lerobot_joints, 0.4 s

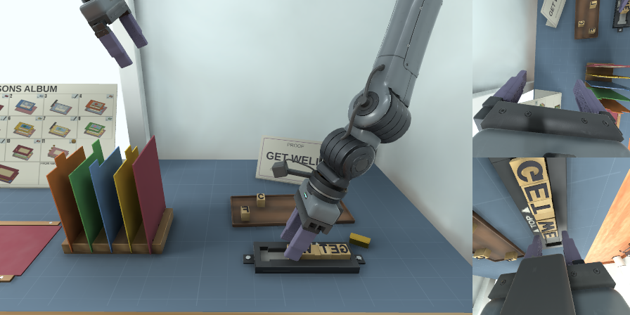R joints 11 51 -116 85 21 -13 -158, 24 -256 42, 11 37 -92, -96 28 0, 42. L joints 71 34 -99 117 -49 -24 -136, 372 2 372, 13 -45 -89, -88 36 -31, 94. Torso joints 738. Base. Camera -403 -20 442, 87 -25 -41, -28 -96 0
{"right_j1.pos": 11.1, "right_j2.pos": 51.2, "right_j3.pos": -115.8, "right_j4.pos": 85.5, "right_j5.pos": 20.9, "right_j6.pos": -13.1, "right_j7.pos": -157.7, "right_grip.pos": 44, "left_j1.pos": 71.2, "left_j2.pos": 34.3, "left_j3.pos": -99.3, "left_j4.pos": 117.4, "left_j5.pos": -49.0, "left_j6.pos": -24.2, "left_j7.pos": -136.0, "left_grip.pos": 100, "t1.pos": 738.0, "forward.pos": 0.0, "left.pos": 0.0, "turn_left.pos": 0.0}

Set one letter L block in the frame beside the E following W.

{"right_j1.pos": 20.3, "right_j2.pos": 58.6, "right_j3.pos": -113.8, "right_j4.pos": 96.8, "right_j5.pos": 5.2, "right_j6.pos": -27.5, "right_j7.pos": -156.2, "right_grip.pos": 44, "left_j1.pos": 71.3, "left_j2.pos": 34.3, "left_j3.pos": -99.3, "left_j4.pos": 117.5, "left_j5.pos": -49.0, "left_j6.pos": -24.2, "left_j7.pos": -136.0, "left_grip.pos": 100, "t1.pos": 738.0, "forward.pos": -0.1, "left.pos": 0.0, "turn_left.pos": 0.0}
